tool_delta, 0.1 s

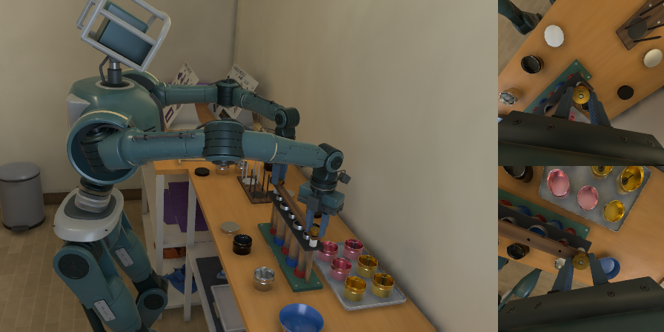R 238 637 1027, 1 100 0, 79 -1 -61, 29. L 155 636 1315, -1 100 1, 64 0 77, 29. Base. Camera 830, 4 41 91, 100 -9 0

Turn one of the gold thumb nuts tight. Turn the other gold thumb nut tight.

R500499500500500501513 L500499500500500500513 B500500500
